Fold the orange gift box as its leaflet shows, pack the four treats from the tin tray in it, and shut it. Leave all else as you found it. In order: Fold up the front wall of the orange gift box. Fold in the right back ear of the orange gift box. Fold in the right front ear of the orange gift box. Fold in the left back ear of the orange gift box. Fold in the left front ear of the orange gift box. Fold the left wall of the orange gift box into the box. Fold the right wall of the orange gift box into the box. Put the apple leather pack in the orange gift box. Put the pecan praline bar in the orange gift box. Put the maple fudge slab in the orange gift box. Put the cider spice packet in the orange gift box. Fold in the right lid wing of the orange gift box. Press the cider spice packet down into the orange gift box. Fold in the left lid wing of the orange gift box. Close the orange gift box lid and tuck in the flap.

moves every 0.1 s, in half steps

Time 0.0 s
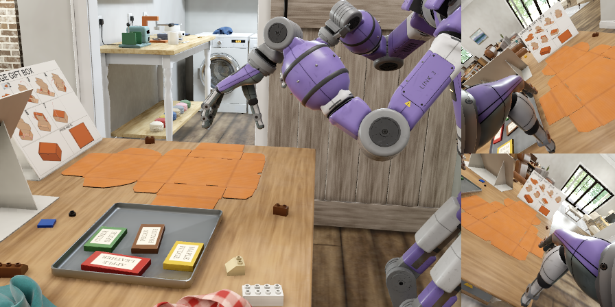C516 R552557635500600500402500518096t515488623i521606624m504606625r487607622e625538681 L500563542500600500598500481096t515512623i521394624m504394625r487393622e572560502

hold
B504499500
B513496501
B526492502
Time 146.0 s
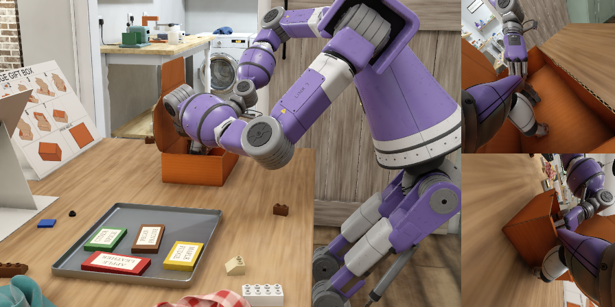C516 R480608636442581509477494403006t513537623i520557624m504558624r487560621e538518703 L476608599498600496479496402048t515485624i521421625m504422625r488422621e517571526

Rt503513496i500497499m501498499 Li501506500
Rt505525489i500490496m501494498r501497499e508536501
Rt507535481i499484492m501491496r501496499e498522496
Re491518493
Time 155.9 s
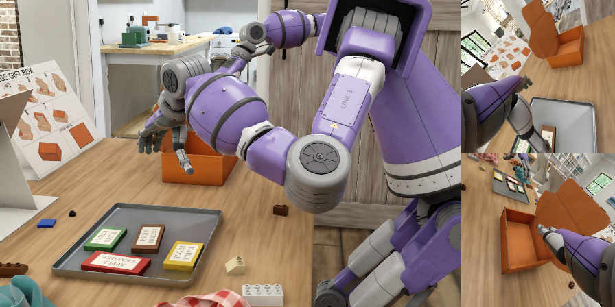C516 R497572637500600508424505435029t555604574i527643596m504653602r482645597e585513669 L468578506500600500552500415096t515537606i521371607m504370608r487369604e529559441

R490492483504490500500t499500500e480496500
R490494481504490500500e478512500 Le498502502
R489496477502490500500e480518498
R489498473502488500500e476522501 Le500502502
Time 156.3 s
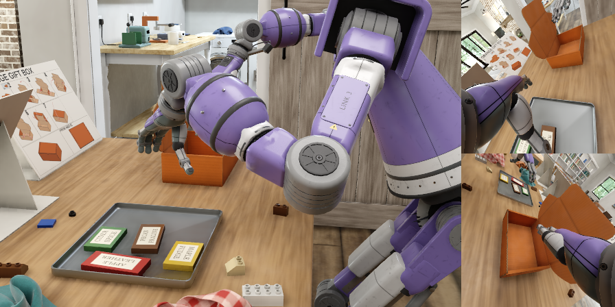C516 R495571633500599511429507430030t555604574i527643596m504653602r482645597e581514669 L468578506500600500552500415096t515537606i521371607m503370608r487369604e529560441

R489498469500486500500e474526499 Le500502504
R489496471498488500500e478524498 Le502494498
R491498473498490502500t501500500e484522498
R493498477496492502500e490530497
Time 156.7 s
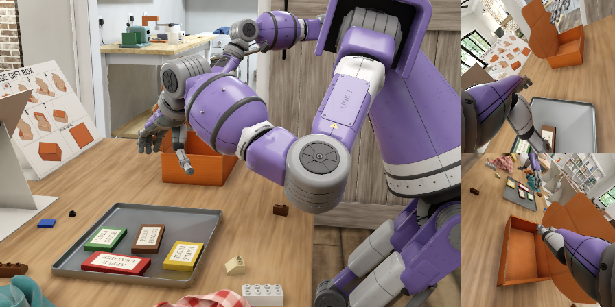C516 R493570627498600510435506424030t556604574i527643596m504653602r482645597e576519669 L468577506500600500552500415096t515537606i521371607m503370608r487369604e529559441

R496500478496494502500e494534497
R496502482494496503500e491532495
R498500486494496503500e500530496
R501502490494498501500e501538494
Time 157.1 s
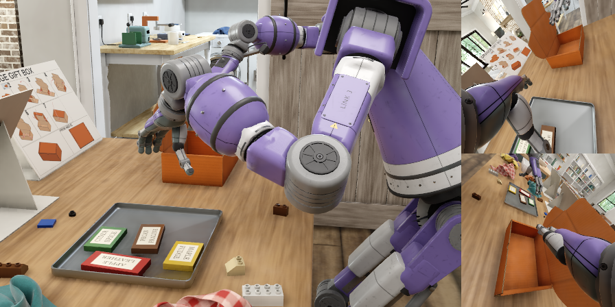C516 R492570624496600506437502422030t556604574i527643596m504653602r482645597e575526668 L468578506500600500552501415096t515537606i521371607m504370608r487369604e529559441

R504502496492502501500e509538493
R506504503492504501500e515536492
R509504509494504501500e519536492
R511506513496506500500e521534492
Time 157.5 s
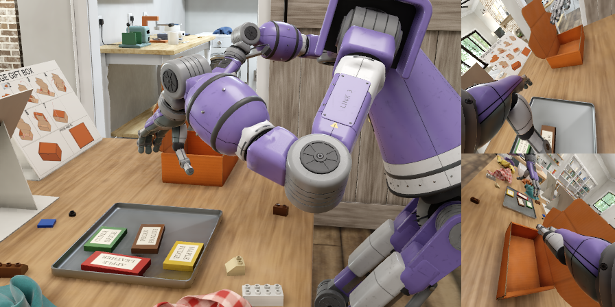C516 R494571624496600501436498424030t556604574i527643596m504653602r482645597e578534667 L468578506500600500552501415096t515537606i521371607m503370608r487369604e529559441

R514506519496508500500e527532491
R519506524496510500500e531528490
R521506528496512498500e533524490
R524508532498512498500e533522488
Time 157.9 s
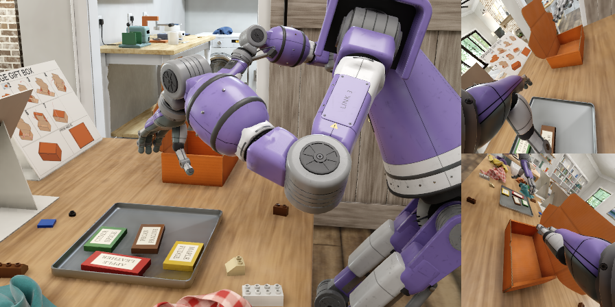C516 R497572629496600498430495429030t556604574i527643596m504653602r482645597e584540665 L468578506500600500552501415096t515537606i521371607m503370608r487369604e529560441

R524508534500512498500e533518488
R524508534500512498500e531512490
R526506533502512496500
R526506533502510496500
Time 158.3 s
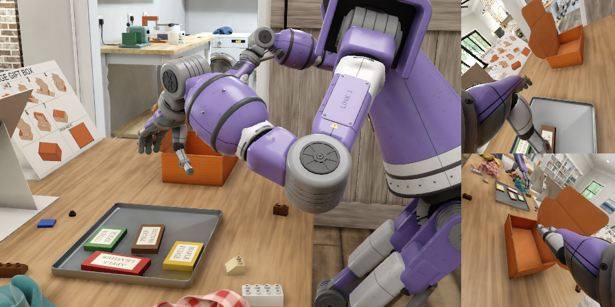C516 R504574637497600498423496436030t556604574i527643596m504653602r482645597e592543662 L468578506500600500552501415096t515537606i521371607m503370608r487369604e529559441

R526504531502510498500e529504493
R525504529502510498500e527500493
R523504526502508496500e524498495
R519502522504508496500e518496496
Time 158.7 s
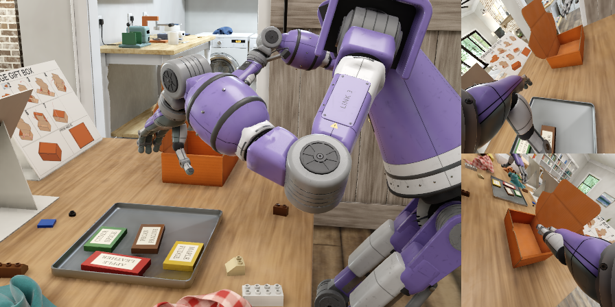C516 R508575642498600498419498441030t556604574i527643596m504653602r482645597e598544660 L468577506500600500552501415096t515537606i521371607m503370608r487369604e529559441

R516502518e516498496
R514500515502504498500e514498496
R509502511e510498499
R505500506502502500500
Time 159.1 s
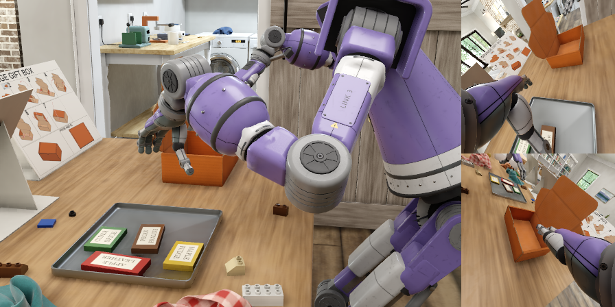C516 R511575646500600500417500444030t556604574i527643596m504653602r482645597e601544660 L468578506500600500552501415096t515537606i521371607m503370608r487369604e529559441

hold
hold
hold
R503502510487506495500 L490504479500490500500t500496504i500504504m501504504r500504504
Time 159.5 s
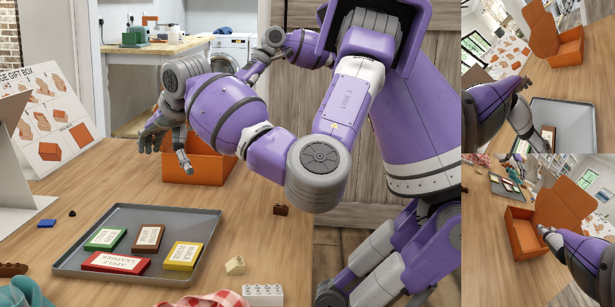C516 R512575646500600500417500444030t556604574i527643596m504653602r482645597e601544660 L467578506500600500553501415096t515536606i521371607m504370608r487369604e529559441

R506502519475514491500 L479510456500478500500t500490508i500509508m501509508r500509508
R509500527464520486500 L469516437500466500500t500488509i500511509m500512510r500512510
R511500531458524483500 L464520426500460500500t500490507i500505504m500506504r500505504
R512500535456526481500 L461520418500456500500i500505504m500505503r500505503
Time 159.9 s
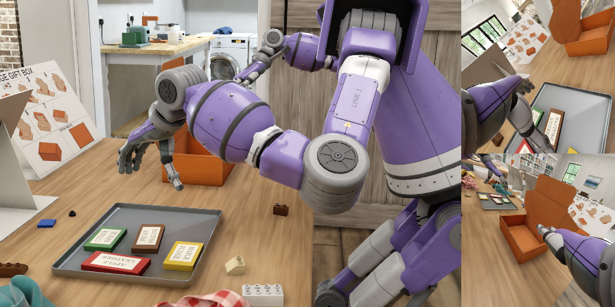C516 R514575651508595471409495459030t556604574i527643596m504653602r482645597e600545659 L460581492500600501573501431096t515524616i521380615m504381617r487380613e535558437

R510498535456526481500 L461520418500456502500t500500501i500502501m500501500r500503502
R506496532456526483500 L461520420498458502500t500494503i500509504m500506502e518508500
R501496528454528485500 L459522418498456500500t500504498i500502501m500501501r500501501
R492498519455530491500 L461524422500458500500t500499500i500498499m500499500
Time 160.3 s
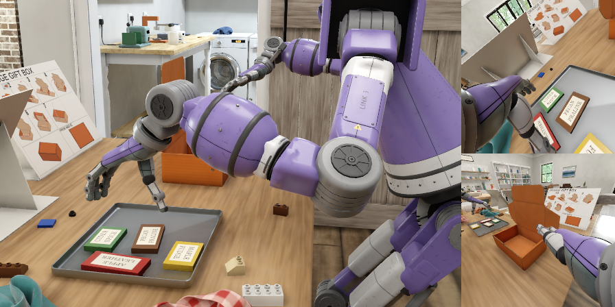C516 R515574656509579439402495480030t556604574i527643596m504653602r482645597e598546659 L452586474499600501591501458096t515523617i521386618m504384619r487383615e539559437

R485500510457532495500 L466528427500462502500t500490503i500504502m500502501
R474500501460536498500 L479534454498476502500t500500499i500499500m500500501
R463500492462538502500 L490538481498490500500t500496502i500502501m500502501
R452502485463540508500 L498532496t500506498i500497499m500498500
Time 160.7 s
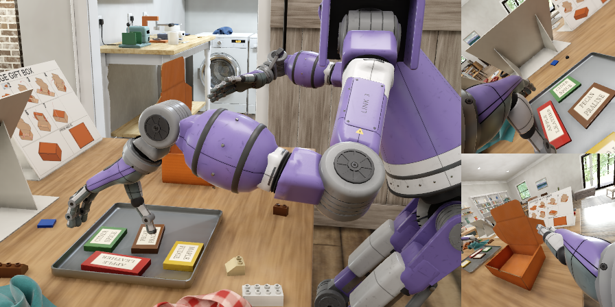C516 R508573655490557418401493508030t556604574i527643596m504653602r482645597e599553656 L448593466499600501596501473096t515519619i521386619m504384620r487383615e540561438

R445502480465542510500e512548462 L498518500
R441500476465544512500e512548460 L500508500
R439496477467544512500e507550457
R437494479467542512500e501550456
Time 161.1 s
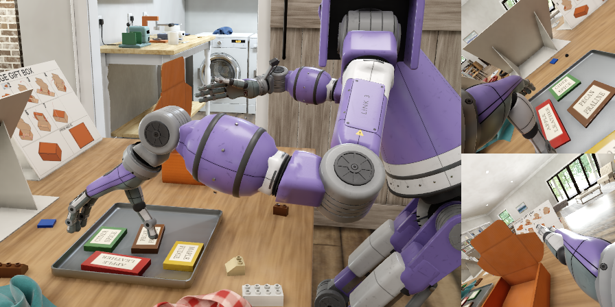C516 R494571650459533415409491541030t556604574i527643596m504653602r482645597e600563647 L447594466499600500596501472096t515522617i521384618m504383619r487383615e541562438

R441494480471538511500
R460496486481526506500
R481498494490512503500
R496498498
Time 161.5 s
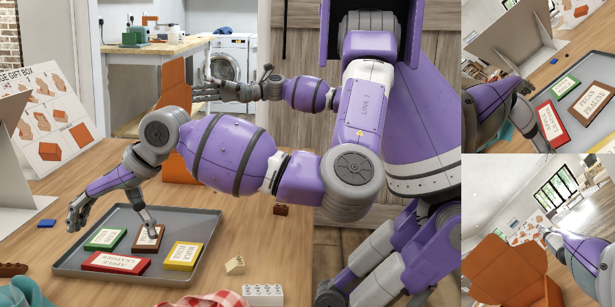C516 R486570648446521419416494554030t556604574i527643596m504653602r482645597e599569642 L447594466499600500596501472096t515522617i521384618m504383619r487383615e541562438

hold
hold
hold
L500518500
L500538500
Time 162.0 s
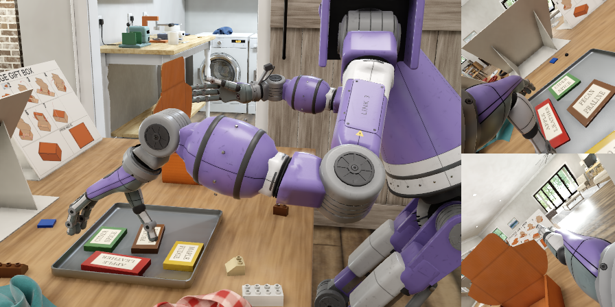C516 R486570648445521419416493555030t556604574i527643596m504653602r482645597e599569642 L447597466499600500596501472096t515522617i521384618m504383619r487383615e541563438

L500550500
L500548500
L500544500
L500536500
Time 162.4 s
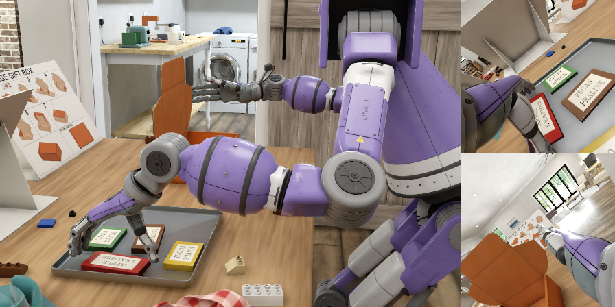C516 R486570648445521419416493555030t556604574i527643596m504653602r482645597e599569642 L447606466499600500596501472096t515522617i521384618m504383619r487383615e542566441

L500524500
L500516500
hold
L500502500
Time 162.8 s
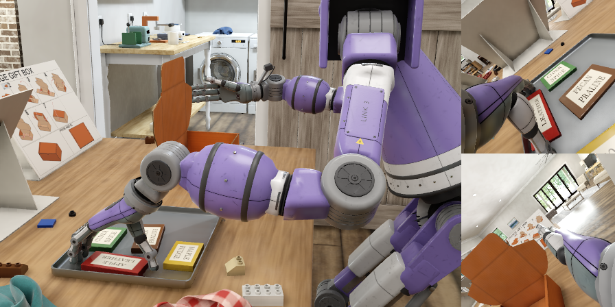C516 R486570648445521419416493555030t556604574i527643596m504653602r482645597e599569642 L447609466499600500596501472096t515522617i521384618m504383619r487383615e543567442

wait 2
Lt500497501i500503502m500504502r500503502
Lt500491505i500509505m500509505r500509505
Lt500488506i500512506m500513505r500512506
Li500511505m500511503r500512504
